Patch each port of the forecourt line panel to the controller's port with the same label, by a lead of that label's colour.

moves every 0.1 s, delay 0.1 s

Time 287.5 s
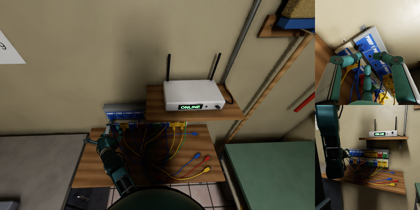C547 R440647353497514599588453509031t500476652i521512652m479512652e493650245

R552486490493502505500
R553490488494503505500
R554494487495504504500
R554496486495504505500
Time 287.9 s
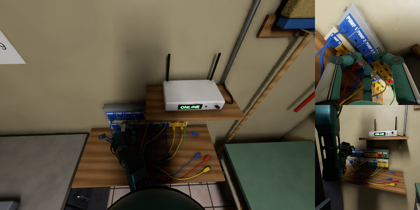C547 R460641348499524597591460511031t500476652i521512652m479512652e497650238

R554497485496504505500
R553499484496504505500
R553501483497505504500
R554503483497505505500
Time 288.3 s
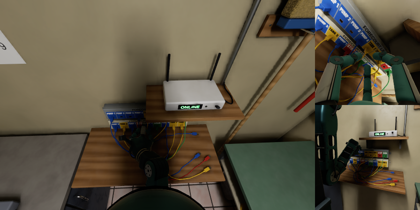C547 R482639342501530595594468509031t500476652i521512652m479512652e494649230

R554504483497506505500
R554505483497507505500
R554507483497507505500
R554509484496508505500
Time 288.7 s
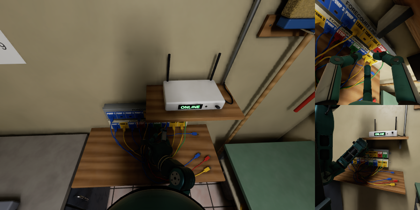C547 R504640334505534594597475504031t500476652i521512652m479512652e488649230

R555511485496509506500
R555512485496510506500
R555514486495511507500
R554515488494512507500
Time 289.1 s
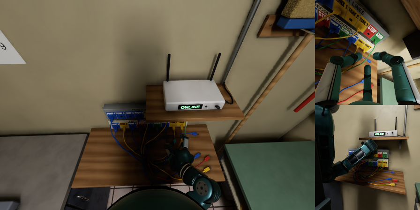C547 R525643326512539591598483494031t500476652i521512652m479512652e489649238

R552517492494514507500
R548518495494515508500
R542519499493515508500
R536519503492515508500
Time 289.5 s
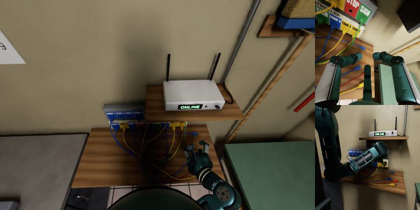C547 R547650322523547585597492477031t500476652i521512652m479512652e496650243

R530518509491516508500
R525518513491516509500
R519518516491515509500
R515517519491515509500
